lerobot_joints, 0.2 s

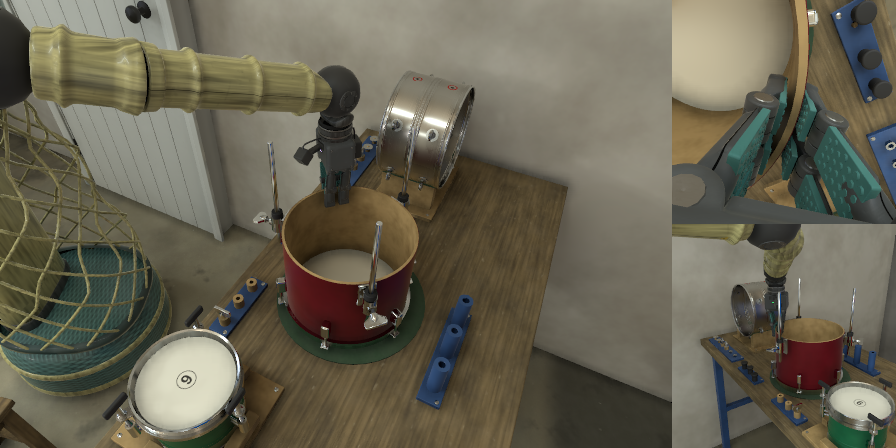R joints 87 35 72 69 93 70 18, 917 -269 945, 2 -2 -100, -30 95 -3, 9. Torso joints 825. Base. Camera 904 -972 1556, 2 71 -70, 100 -1 2
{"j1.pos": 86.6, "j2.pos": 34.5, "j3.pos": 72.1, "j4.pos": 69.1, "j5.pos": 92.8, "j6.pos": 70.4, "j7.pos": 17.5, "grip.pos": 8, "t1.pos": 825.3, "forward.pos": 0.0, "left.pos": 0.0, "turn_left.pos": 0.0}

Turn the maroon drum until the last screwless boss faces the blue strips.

{"j1.pos": 87.4, "j2.pos": 37.0, "j3.pos": 71.3, "j4.pos": 74.2, "j5.pos": 89.5, "j6.pos": 70.8, "j7.pos": 7.5, "grip.pos": 0, "t1.pos": 825.5, "forward.pos": 0.1, "left.pos": 0.0, "turn_left.pos": 0.0}
